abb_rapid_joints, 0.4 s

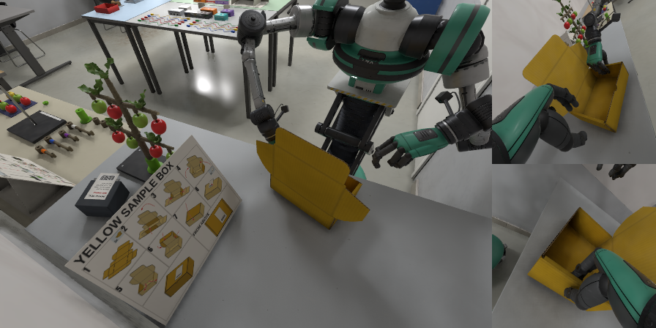R joints 104 39 -124 91 -42 35 115, 494 -78 839, 0 4 -100, 10 99 4, 3, tips 15 30 124, 23 47 125, 6 47 125, -10 42 56, -22 41 51. L joints 19 34 6 126 69 -89 -21, 443 198 988, 13 -16 -98, -61 76 -21, 47, tips 15 -16 124, 24 -78 125, 6 -78 125, -9 -40 66, -21 -39 60. Torso joints 253. Base. Camera 1005 168 1497, -49 -44 -75, -61 79 -6
T_ROB_R: MoveAbsJ [104.4,38.9,-124.4,90.8,-42.2,34.7,115.0], vmax, fine, tool0;
T_ROB_R: g_MoveTo 2.9;
T_ROB_R: Set_thumb [15.1,29.5,124.2];
T_ROB_R: Set_index [23.1,47.4,124.8];
T_ROB_R: Set_middle [6.4,47.4,124.9];
T_ROB_R: Set_ring [-9.8,42.4,56.0];
T_ROB_R: Set_little [-21.9,41.3,51.2];
T_ROB_L: MoveAbsJ [19.1,34.2,6.1,125.8,68.8,-89.1,-21.5], vmax, fine, tool0;
T_ROB_L: g_MoveTo 47.2;
T_ROB_L: Set_thumb [15.5,-15.8,124.2];
T_ROB_L: Set_index [24.1,-77.9,125.3];
T_ROB_L: Set_middle [6.1,-78.0,125.0];
T_ROB_L: Set_ring [-9.4,-39.9,65.6];
T_ROB_L: Set_little [-21.1,-39.2,59.7];
Set_torso [252.8];
Set_base [0.0,0.0,0.0];

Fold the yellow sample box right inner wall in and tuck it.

T_ROB_R: MoveAbsJ [101.3,36.5,-120.6,85.2,-40.3,41.6,107.7], vmax, fine, tool0;
T_ROB_R: g_MoveTo 0.0;
T_ROB_R: Set_thumb [20.2,72.0,102.2];
T_ROB_R: Set_index [16.3,26.8,113.3];
T_ROB_R: Set_middle [3.3,27.9,111.7];
T_ROB_R: Set_ring [-9.9,42.6,55.9];
T_ROB_R: Set_little [-21.6,41.3,51.2];
T_ROB_L: MoveAbsJ [19.0,34.2,6.1,125.9,68.8,-89.1,-21.5], vmax, fine, tool0;
T_ROB_L: g_MoveTo 47.1;
T_ROB_L: Set_thumb [15.4,-16.0,124.2];
T_ROB_L: Set_index [23.9,-78.1,125.3];
T_ROB_L: Set_middle [6.1,-78.1,125.0];
T_ROB_L: Set_little [-20.9,-38.5,59.5];
